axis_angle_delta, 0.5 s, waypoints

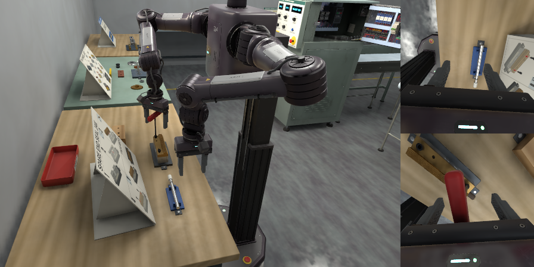R 351 -99 132, 0 0 -100, 72 -69 0, 90. L 288 332 173, 0 -1 -100, 100 0 0, 64. Base. Camera 478 1036 725, -25 -83 -49, -96 26 4

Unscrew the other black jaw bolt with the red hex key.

right position: 0.3 0.3 0.0; rotation: 0.10 -0.19 0.98 1.0; gripper: 2.8
left position: 0.0 0.0 0.0
base: 0.0 0.0 0.0
